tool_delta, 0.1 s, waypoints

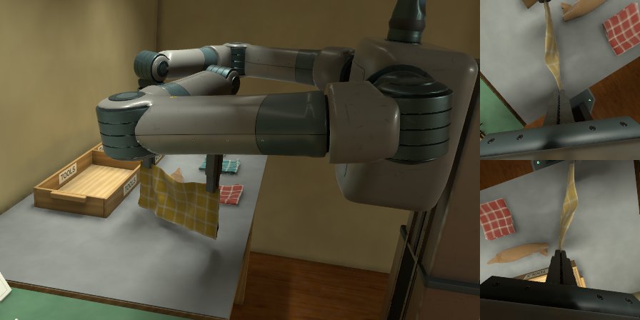R -202 437 1129, 0 100 0, -55 0 -84, 2. L -24 438 1012, 0 100 0, 55 0 84, 2. Base. Camera 604, 3 34 94, 99 -10 0

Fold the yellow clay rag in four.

R492507500500499473498 L514542500499500473498 B500499500
